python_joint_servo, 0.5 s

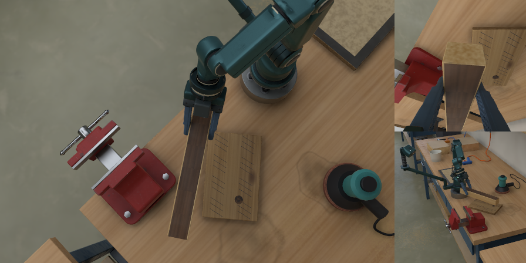R joints 8 -7 120 24 48 -55, 259 -4 157, 39 25 -89, -55 83 -1, 45. Camera 378 112 1017, -13 -14 -98, -71 71 0
arm.servo_j([0.144, -0.121, 2.100, 0.420, 0.835, -0.967])
arm.gripper.move(0.045)

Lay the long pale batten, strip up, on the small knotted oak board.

arm.servo_j([0.006, -0.098, 2.456, 0.711, 0.573, -1.431])
arm.gripper.move(0.035)
